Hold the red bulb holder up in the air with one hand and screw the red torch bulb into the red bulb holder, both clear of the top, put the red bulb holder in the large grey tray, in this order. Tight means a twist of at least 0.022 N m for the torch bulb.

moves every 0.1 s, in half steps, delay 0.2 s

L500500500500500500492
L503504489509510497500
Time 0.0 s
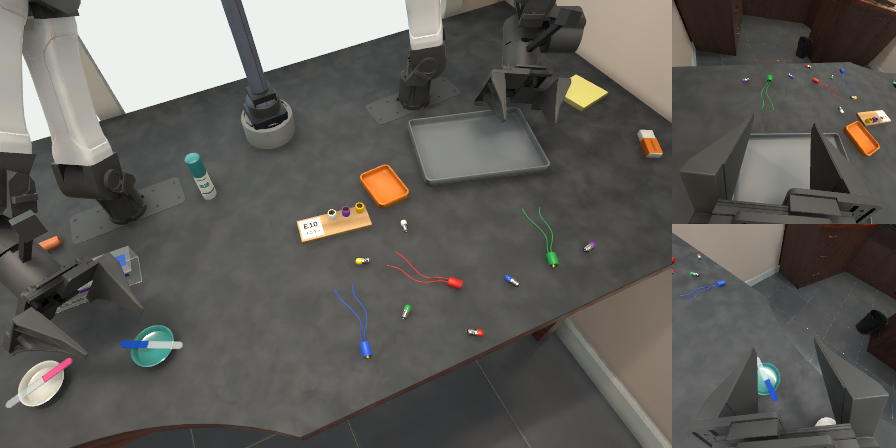C555 R429614292565551445458463417075 L571615380491545411400497509075

L511508471524524494480
L519514450542542486500
L524518432553556478489
L521524417558564471500
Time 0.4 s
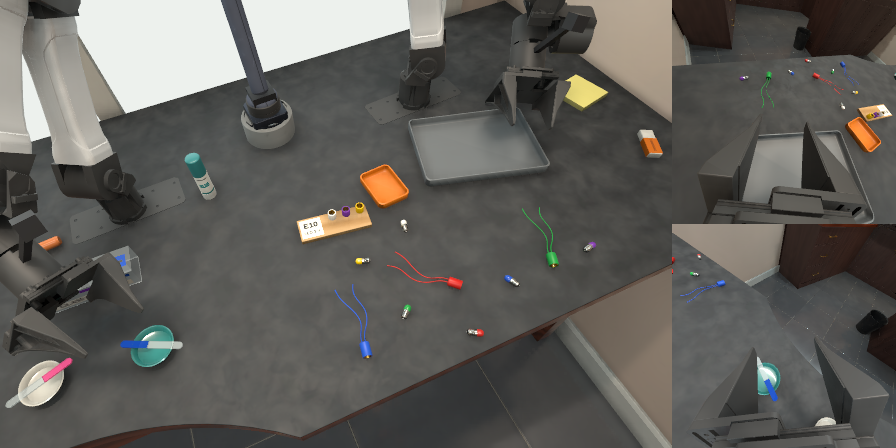C555 R429614292565551445458463417075 L573616376483555418402498520055

L515524407559568467488
L504526398557568461500
L494524391555570457496
L483524385550570451500
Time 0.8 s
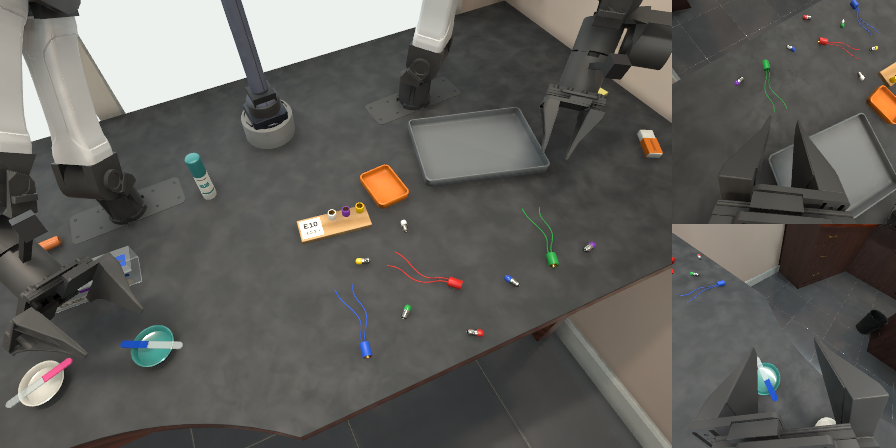C555 R429614292565551445458463417075 L577620360471582451416504554032

L472522379546570449500
L456518377540568446500
L444514378536566445500
L431510381529562443500
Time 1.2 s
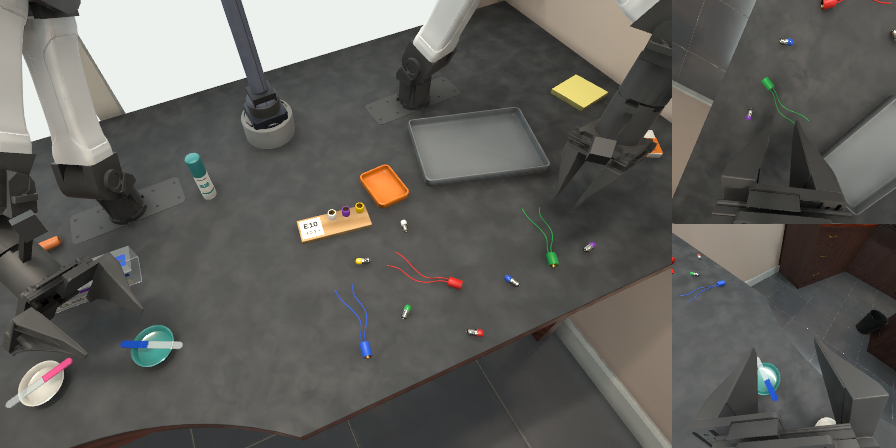C555 R429614292565551445458463417075 L574624339487598483444507583028

L419506387525560444500
L409512396520556446500
L400520404516552447500
L397536418512548451500
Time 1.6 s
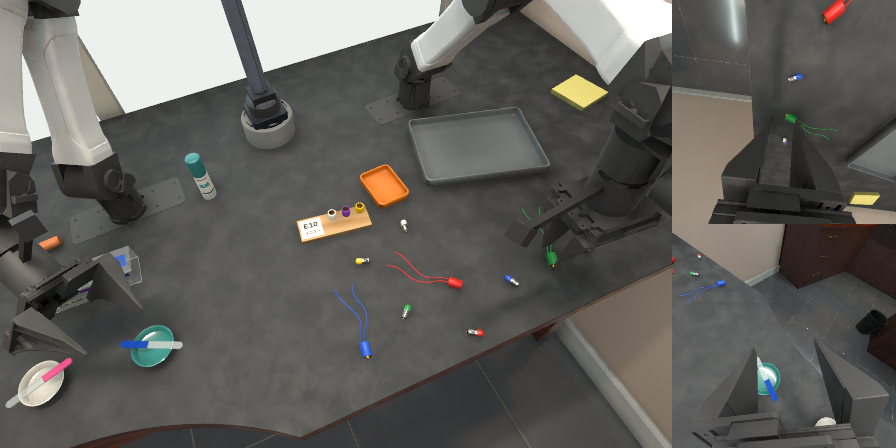C555 R429614292565551445458463417075 L562625318518598496478508597028

L399548430507542455500
L411552452507536463500
L428546466504528472500
L453530478502518482500
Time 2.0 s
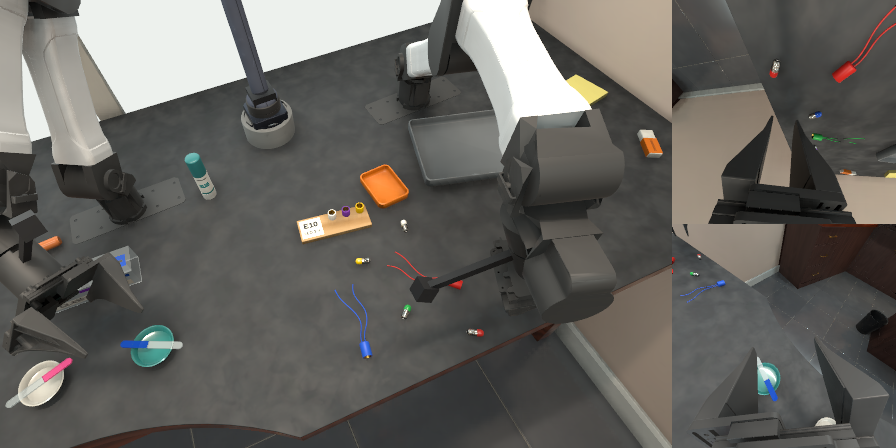C555 R429614292565551445458463417075 L546632304542590492504507600028

L476516486
hold
hold
L497506500500502500497
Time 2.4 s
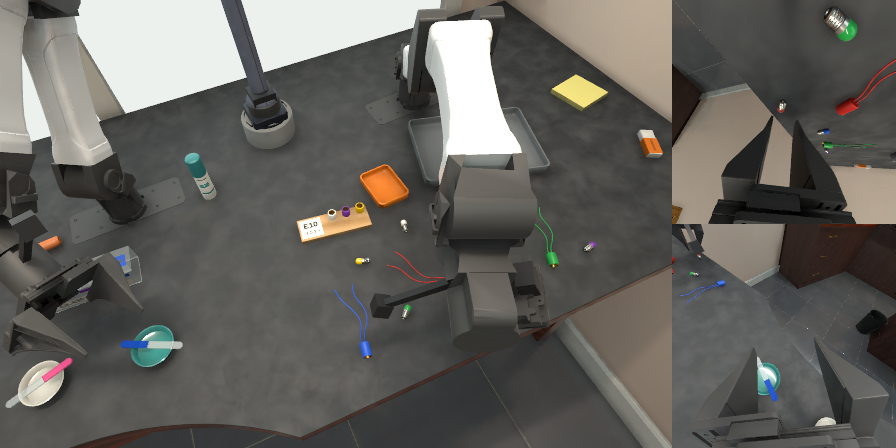C555 R429614292565551445458463417075 L540635302548587489512506599028

L492516500496500501497
L484528501493498504500
L486532502
L489526497
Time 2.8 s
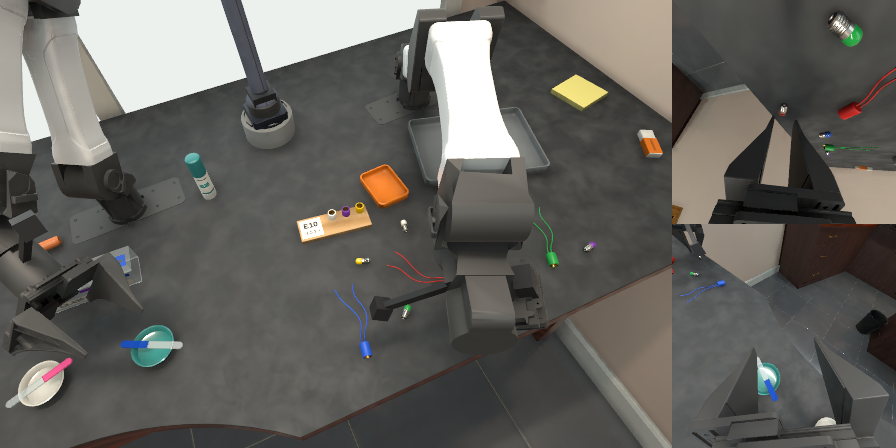C555 R429614292565551445458463417075 L539638302548587488512507599025

L493514496
L494512497496500501497
L494510497497500503497
L495512494497500503500
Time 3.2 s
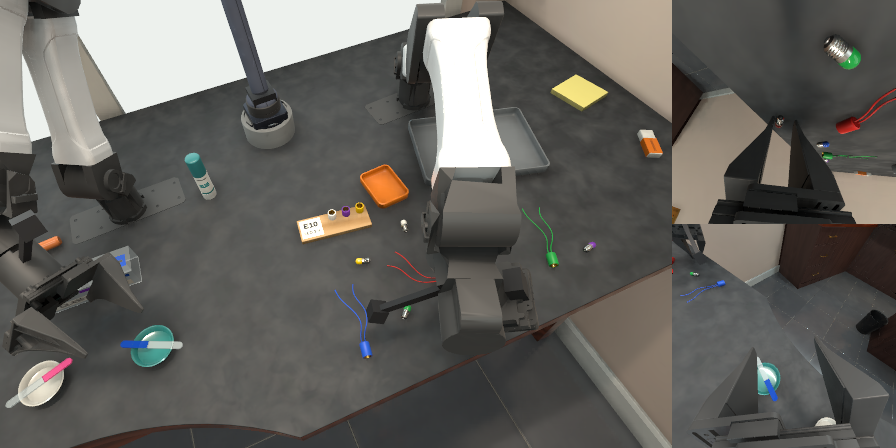C555 R429614292565551445458463417075 L538640302548587487512508599022

hold
hold
hold
hold
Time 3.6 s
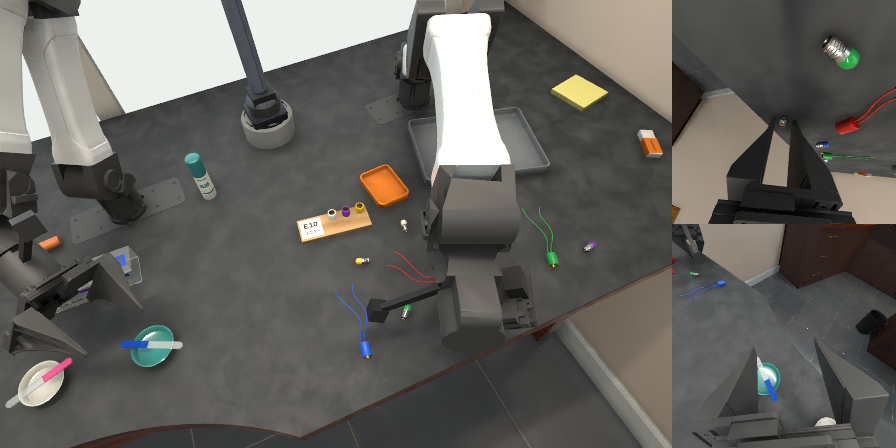C555 R429614292565551445458463417075 L538640302548587487512509599022

hold
hold
L490512498499500501500
L487514501501500501500
L487514504503500500500
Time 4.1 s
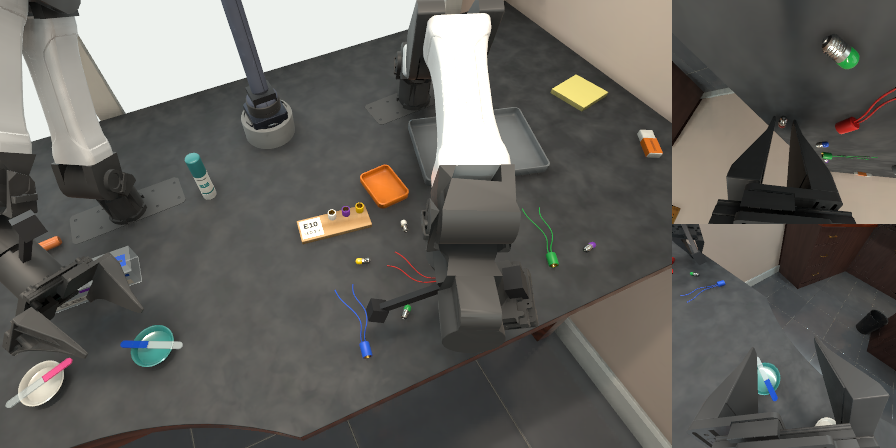C555 R429614292565551445458463417075 L538640302548586487512509599022

L487514504
hold
L490514504
hold
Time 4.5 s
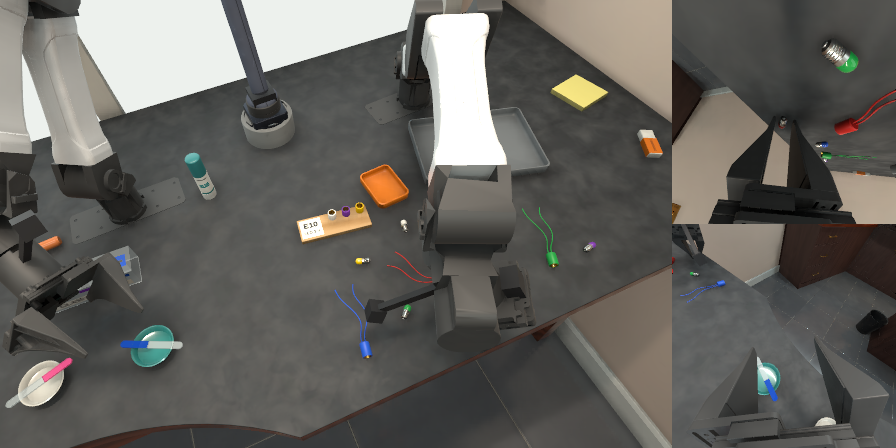C555 R429614292565551445458463417075 L537640302549586487512509599022

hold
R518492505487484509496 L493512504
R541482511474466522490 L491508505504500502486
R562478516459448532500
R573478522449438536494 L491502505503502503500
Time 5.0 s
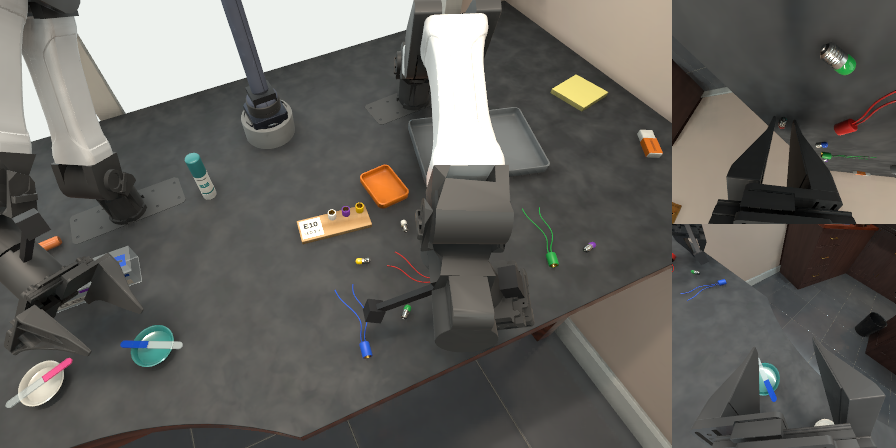C555 R432613293567551447467457416065 L537640302549586487512508599020

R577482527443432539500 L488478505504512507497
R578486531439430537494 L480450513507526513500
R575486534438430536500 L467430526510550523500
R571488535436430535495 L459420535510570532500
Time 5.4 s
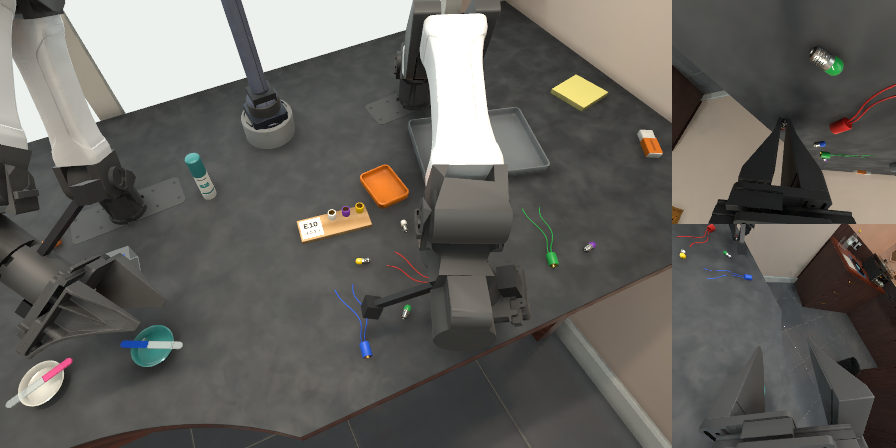C555 R445610298574552458510429430053 L536638304546588488517505598008

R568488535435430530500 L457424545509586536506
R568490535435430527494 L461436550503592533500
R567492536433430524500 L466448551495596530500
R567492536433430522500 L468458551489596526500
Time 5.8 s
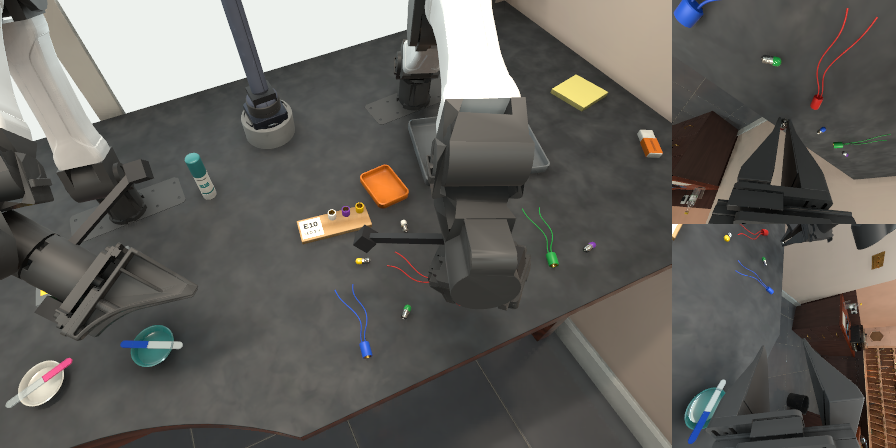C555 R456608304580552470545415473042 L529626311520595477558507581009

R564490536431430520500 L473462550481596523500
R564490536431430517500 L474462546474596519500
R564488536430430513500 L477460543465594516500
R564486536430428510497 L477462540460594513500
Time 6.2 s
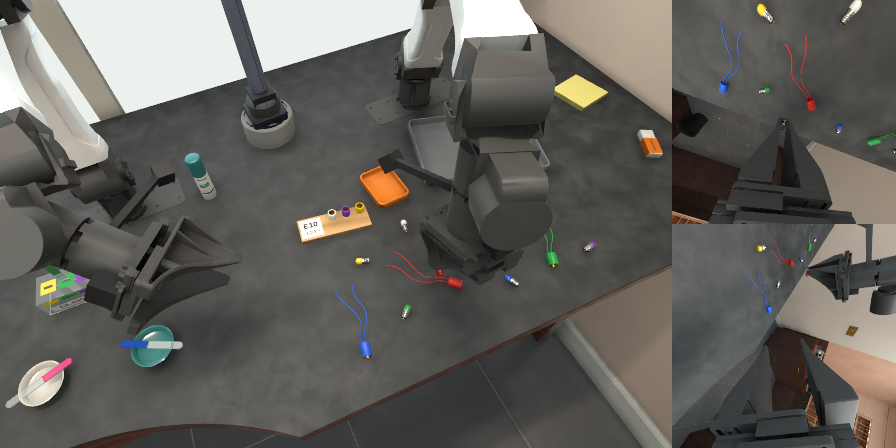C555 R467606310584552484555421528042 L524619319490594467590523536008

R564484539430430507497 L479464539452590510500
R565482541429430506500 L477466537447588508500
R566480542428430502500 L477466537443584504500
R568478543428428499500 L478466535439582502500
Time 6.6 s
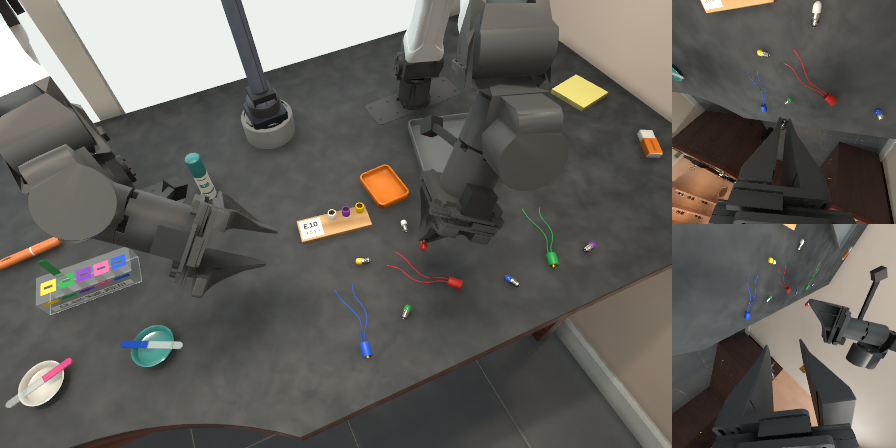C555 R478603317585552497536446576039 L520613326462582457593531478008

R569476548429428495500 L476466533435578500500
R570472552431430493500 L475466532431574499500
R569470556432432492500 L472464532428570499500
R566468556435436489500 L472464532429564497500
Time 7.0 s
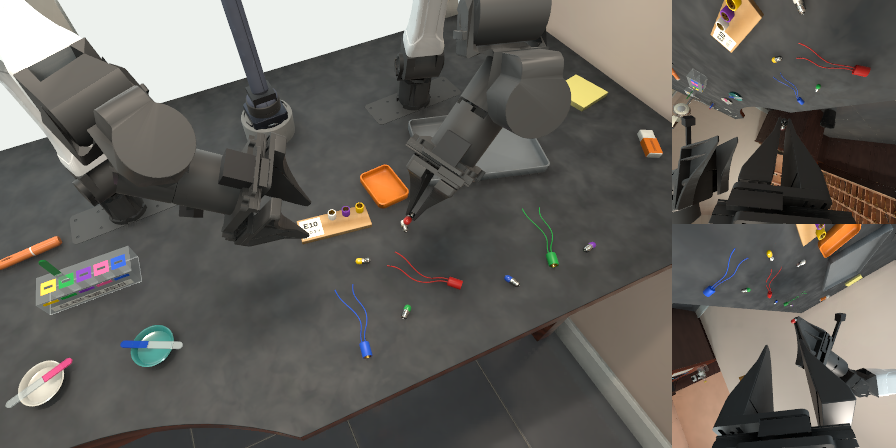C555 R489599324584552511497483599039 L516608332440565453570514430008

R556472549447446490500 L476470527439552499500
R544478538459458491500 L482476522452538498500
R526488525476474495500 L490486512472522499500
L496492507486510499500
